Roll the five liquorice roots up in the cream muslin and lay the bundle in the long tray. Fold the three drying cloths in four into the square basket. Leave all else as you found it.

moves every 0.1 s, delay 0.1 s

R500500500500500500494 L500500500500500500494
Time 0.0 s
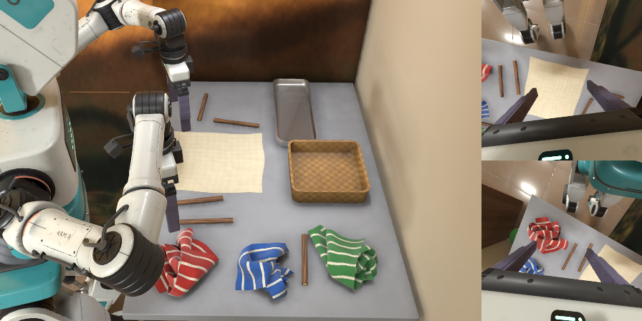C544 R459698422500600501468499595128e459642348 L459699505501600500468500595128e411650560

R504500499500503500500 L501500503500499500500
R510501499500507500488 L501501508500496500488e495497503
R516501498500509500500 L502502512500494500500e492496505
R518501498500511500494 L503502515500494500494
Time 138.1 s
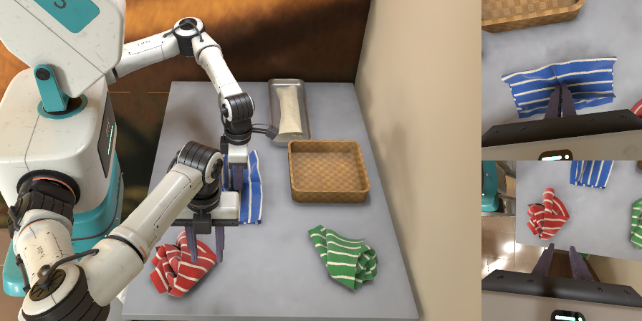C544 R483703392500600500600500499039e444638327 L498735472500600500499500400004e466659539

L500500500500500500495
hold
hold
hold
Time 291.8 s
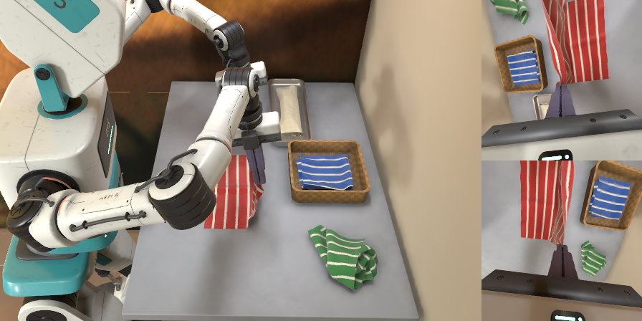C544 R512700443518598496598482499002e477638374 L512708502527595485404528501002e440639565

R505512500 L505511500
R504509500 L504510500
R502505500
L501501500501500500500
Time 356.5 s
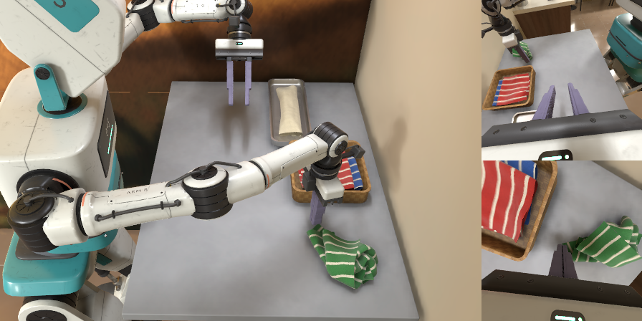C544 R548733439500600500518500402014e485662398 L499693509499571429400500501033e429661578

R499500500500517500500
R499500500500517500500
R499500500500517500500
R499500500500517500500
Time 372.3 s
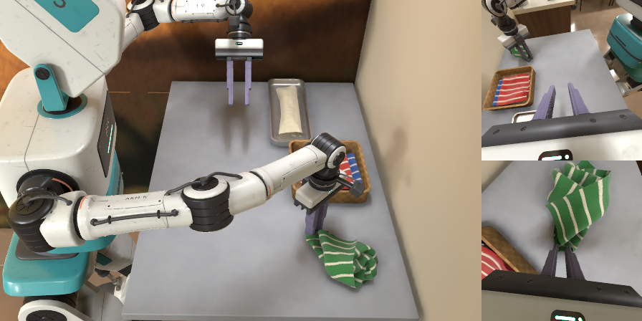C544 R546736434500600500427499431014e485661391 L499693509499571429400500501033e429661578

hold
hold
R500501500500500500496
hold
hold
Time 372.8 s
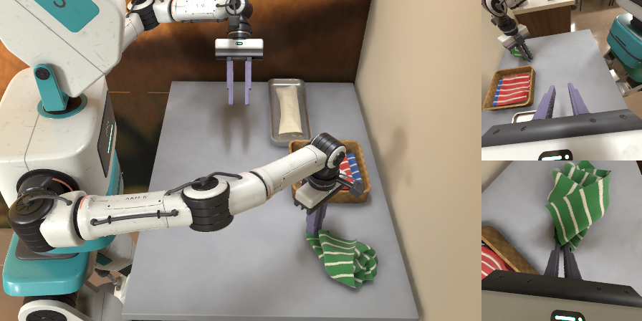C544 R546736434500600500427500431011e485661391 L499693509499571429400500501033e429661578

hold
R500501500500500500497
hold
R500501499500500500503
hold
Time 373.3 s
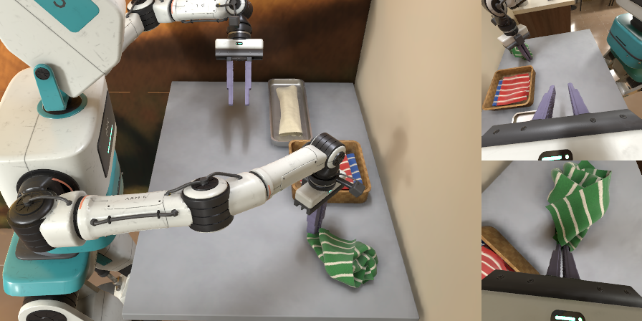C544 R546736434500600500427500431006e485661391 L499693509499571429400500501033e429661578

R500501500500500500495
hold
hold
hold
hold
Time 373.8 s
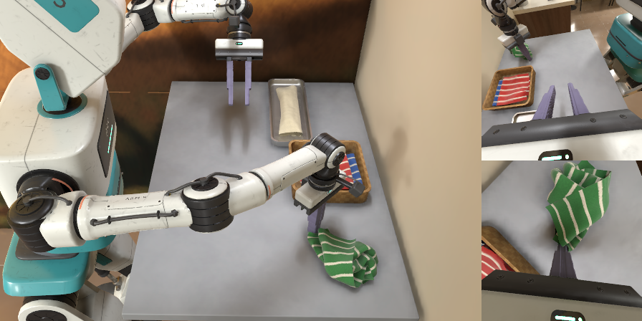C544 R546736434500600500427500431000e485661390 L499693509499571429400500501033e429661578

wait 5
R501501500500500500514
hold
hold
hold
hold
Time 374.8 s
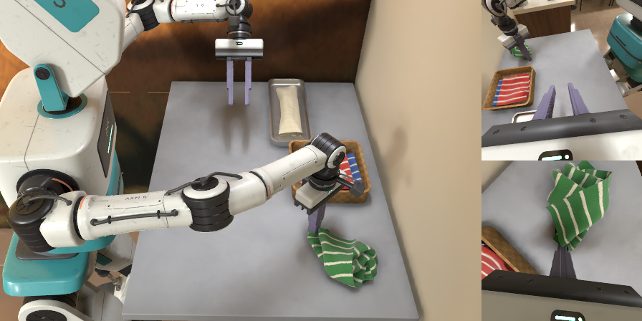C544 R546736434500600500427500431000e485661391 L499693509499571429400500501033e429661578

hold
R500501500500500500514
hold
hold
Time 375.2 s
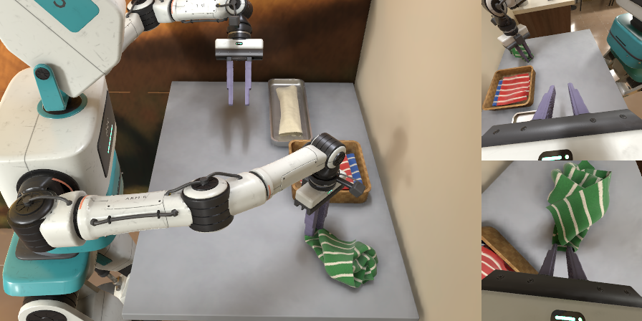C544 R546736434500600500427500431028e485661391 L499693509499571429400500501033e429661578

hold
R500501500499500501500
R500501500497500503500
R500500500497500504506
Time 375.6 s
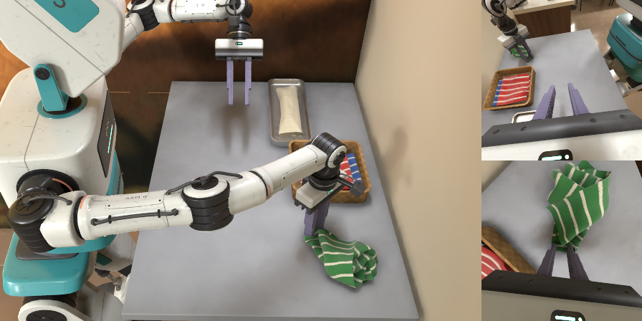C544 R546736433499600498427498431028e485661391 L499693509499571429400500501033e429661578

R499500499
R498501499499500501513
R498501498
R497501497500500500519
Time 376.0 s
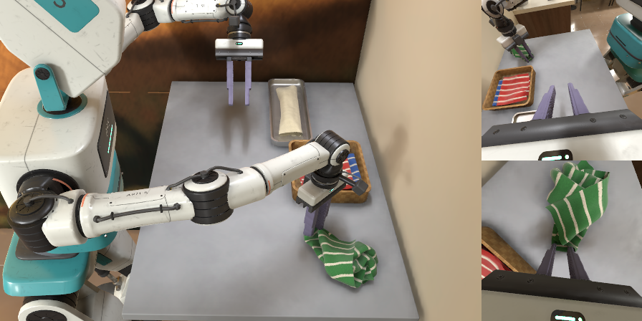C544 R546735433496600496427494431039e485662396 L499693509499571429400500501033e429661578

R497501496
R497501496500500500507
R497501497
R497501497500500501507
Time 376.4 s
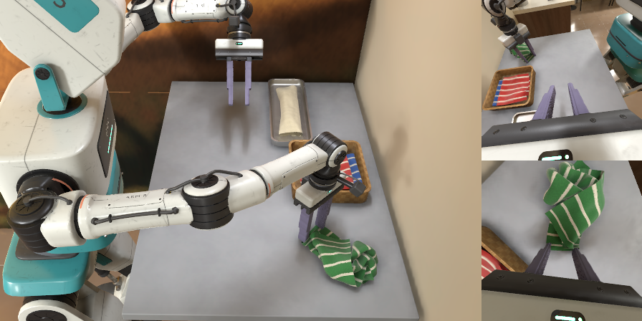C544 R544735432496600497427495431055e485661392 L499693509499571429400500501033e429661578

R497501497
R497501497499500500507
R497501496499500500500
R497501496500500501507
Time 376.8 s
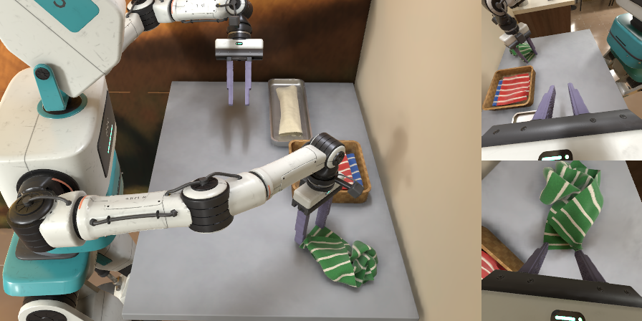C544 R543735431497600496427495431069e485660390 L499693509499571429400500501033e429661578

R496501497
R496501497500500500507
R496501496
R497501497499500501505
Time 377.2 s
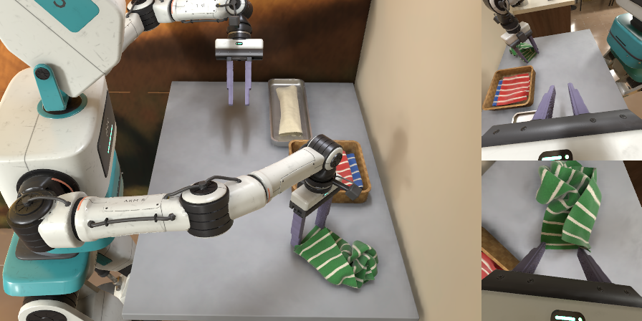C544 R542735430497600497427495431083e485660387 L499693509499571429400500501033e429661578

R498501498
R498501498
hold
hold
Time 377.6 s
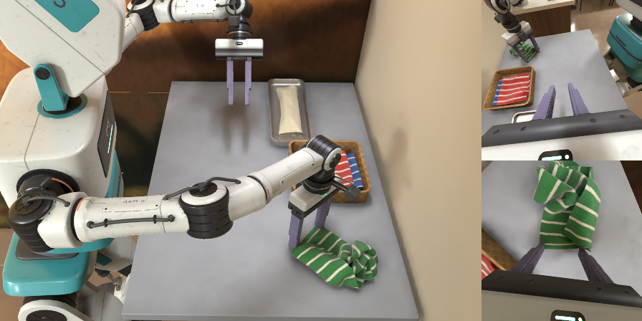C544 R541735429496600496428495431088e485659385 L499693509499571429400500501033e429661578

hold
R501501501500500500490
R503501502500500500490
R504501503500499501490
R504501503500499501490
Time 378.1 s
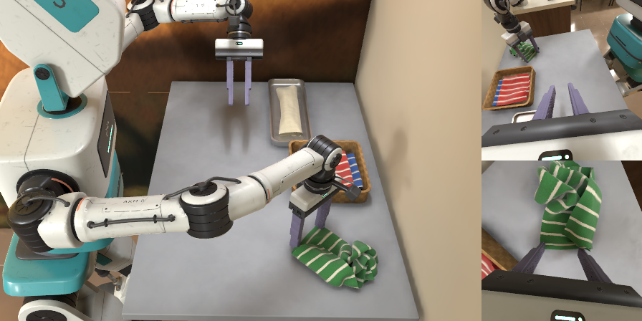C544 R542735429496600496428495431078e485659386 L499693509499571429400500501033e429661578

R503501503500499500490
R503501503499498500490
R504501503499498500490
R504501504500498500490
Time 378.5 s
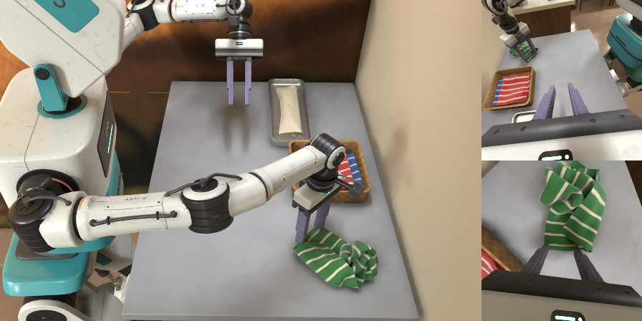C544 R543735431496600496429494429057e485660389 L499693509499571429400500501033e429661578

R504501503500499500490
R504501504500499500490
R504501504500498500490
R503501503
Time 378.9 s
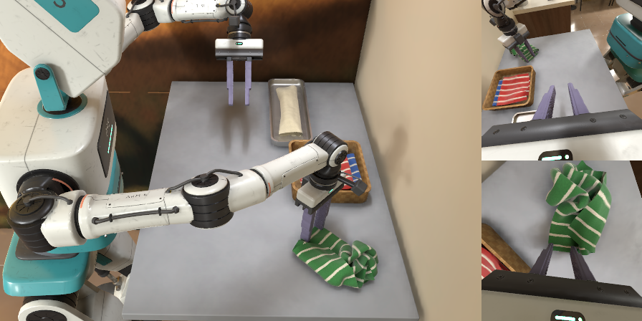C544 R545735432496600496431495428037e485662394 L499693509499571429400500501033e429661578

R502501502500499500497
R501501500500498500500
R501502500501499499500
R501502500502500498500
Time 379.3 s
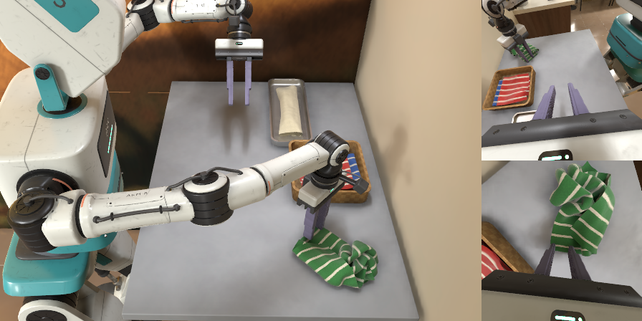C544 R546735433497600496433495426034e485662395 L499693509499571429400500501033e429661578

R500502499503500498500
R500502499502500498500
R500502500501500499503
hold
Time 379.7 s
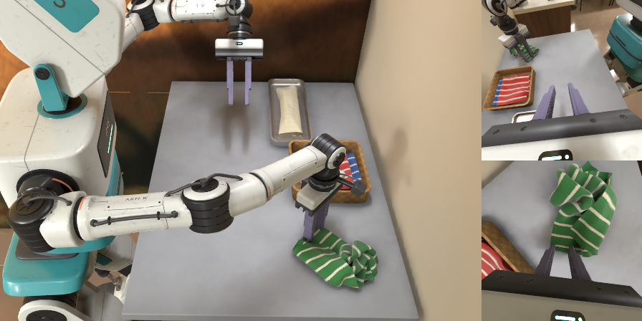C544 R546736433500600500432500426034e485661390 L499693509499571429400500501033e429661578

hold
R500501499500500500497
hold
hold
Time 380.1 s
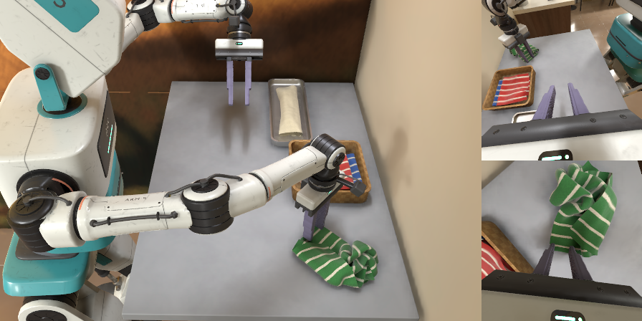C544 R546736433500600500433500426037e485661390 L499693509499571429400500501033e429661578

hold
R500501500500500500497
hold
hold
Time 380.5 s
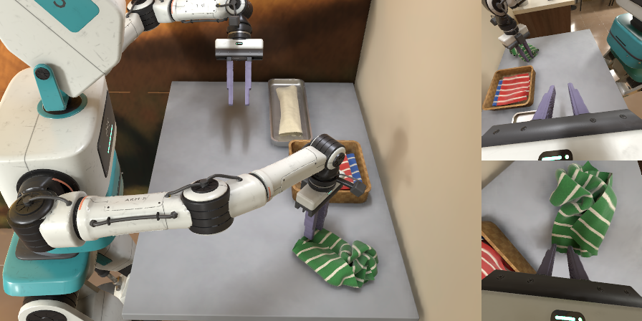C544 R546736433500600500433500426028e485661389 L499693509499571429400500501033e429661578

R500501500500500500495
hold
hold
R500501500500500500496
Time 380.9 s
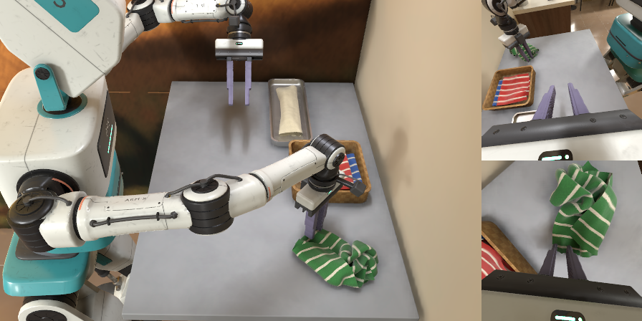C544 R546736433500600500433500426023e485661389 L499693509499571429400500501033e429661578

hold
hold
R500501500500500500496
hold
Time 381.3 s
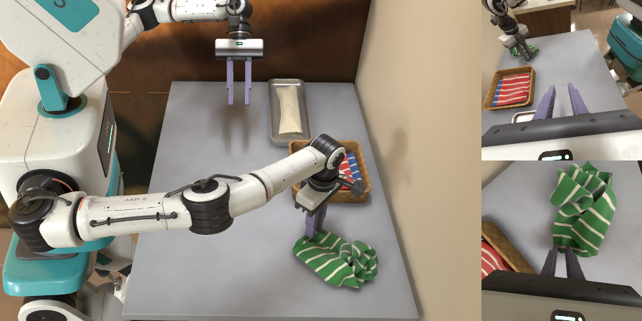C544 R546736433500600500433500426015e485661389 L499693509499571429400500501033e429661578

hold
R500501500500500500496
hold
hold
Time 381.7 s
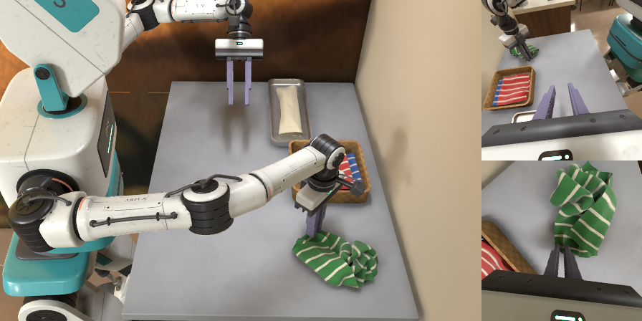C544 R546736433500600500433500426012e485661389 L499693509499571429400500501033e429661578

R500501500500500501497
hold
R500501500500500500500
hold
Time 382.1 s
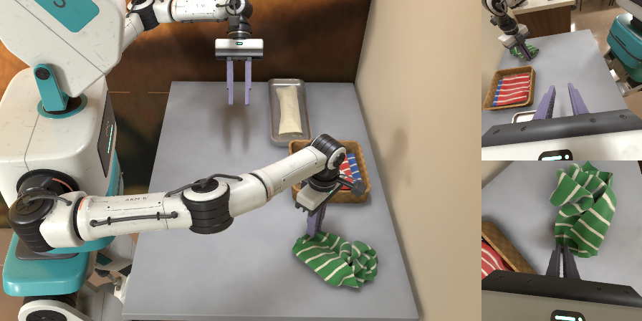C544 R546736433500600500433500426007e485661390 L499693509499571429400500501033e429661578

R500501500500500500495
hold
hold
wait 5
R499499499 L499501499500499500500
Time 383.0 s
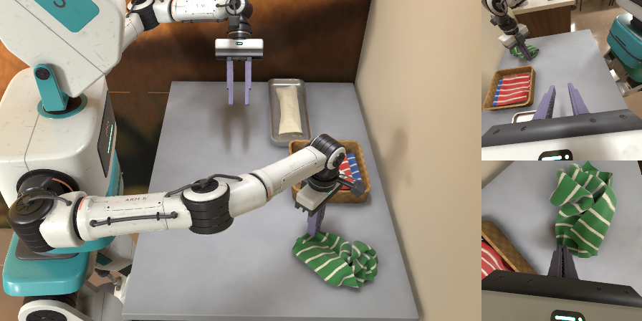C544 R546736433500600500433500426003e485661389 L499693509499571429400500501033e429661578

R498497498500501499500 L499501497500498500500
R498494497 L499500496499498500500
R499491496 L499500496499498500500
R498488496 L499500497499497500500
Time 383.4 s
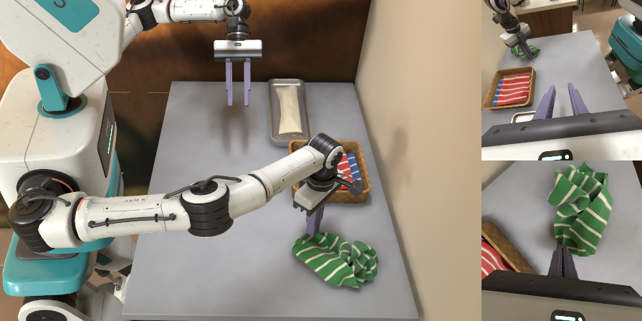C544 R545734432501600500432500427003e485660387 L499693508501570429400500499033e428661579

R497486496500501499500 L499500496499497499500
R497483496 L498500496499497499500
R497479496 L498500496499497500500
R496477497499501500500e496485497 L498500495499497500500
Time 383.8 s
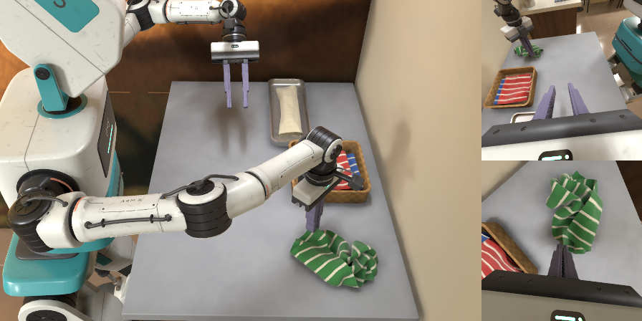C544 R544726430502600500431501427003e484655383 L498694506506569428400501493033e425662580

R497475497499501499500e495482497 L499501495499497499500
R496473497 L499500495499497499500
R495472497500501499500 L498500495499497500500
R496473498 L498501495499497500500
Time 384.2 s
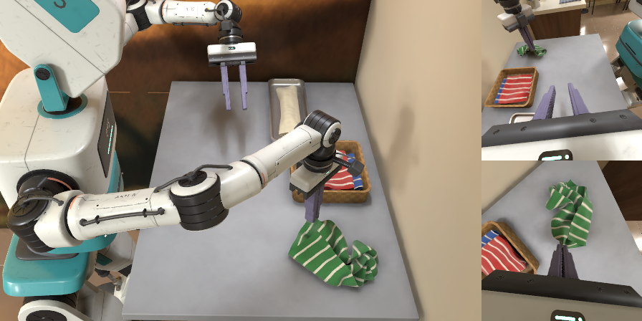C544 R542716429503600499431501428003e483649382 L497694504509568427401502489033e423662581

R495473499500501499500 L498501495498497499500
R494473501 L498501495498497499500
R493473501499501499500 L498500495498497500500
R492471501 L499500494498497500500
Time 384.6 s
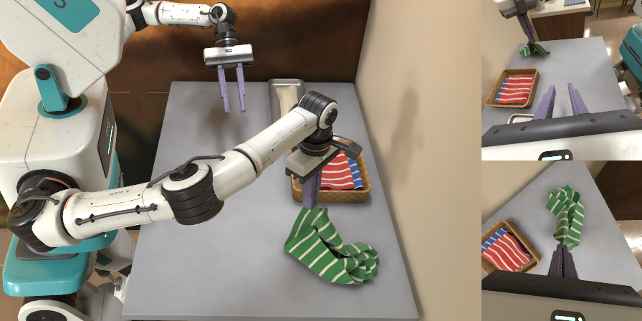C544 R540704429505600499430503429003e481643380 L497694501513566426401502485033e421663582

R491470501500501499500 L499500494498497500500
R489470501500501499500 L498500494499497500500
R488470501500501499500 L498500495498496499500
R488469502500501499500 L498501495498497499500
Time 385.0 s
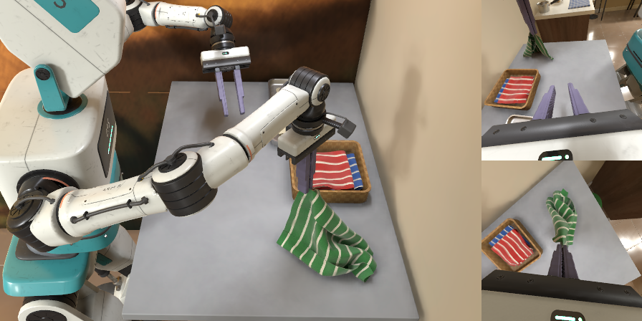C544 R536690429507600498429504430003e478636380 L496694499517564425402502480033e419664582

R487469503500501499500 L498501495498497500500
R487471503499501499500 L498500494498497500500
R487473502 L498500494498497500500
R487475503500501499500 L499500495498497499500
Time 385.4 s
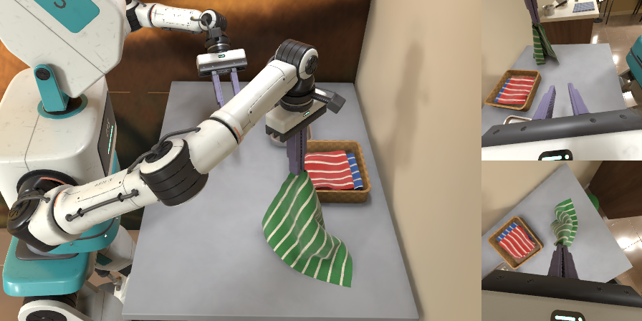C544 R530677430509600498428505431003e474630380 L495694496521562424403502475033e416664583

R487477503 L498501495498497499500
R487479503500501499500 L498501495498498500500
R487480504 L498500495498498500500
R486481505499500499500 L498500495498498500500
